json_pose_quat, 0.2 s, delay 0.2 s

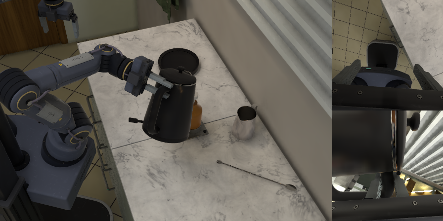R 118 -511 1268, -26 -96 -13, 44 -23 87, 24. L 374 -49 1203, 0 0 -100, 0 -100 0, 110. Camera -721 -723 2157, 64 16 -75, 25 -97 0
{"right": {"position": [0.118, -0.511, 1.268], "rotation": [0.612, 0.746, 0.091, -0.247], "gripper": 0.024}, "left": {"position": [0.374, -0.049, 1.203], "rotation": [0.001, -1.000, 0.000, 0.001], "gripper": 0.110}}

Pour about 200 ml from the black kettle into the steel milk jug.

{"right": {"position": [0.136, -0.589, 1.244], "rotation": [0.599, 0.744, 0.132, -0.267], "gripper": 0.000}}
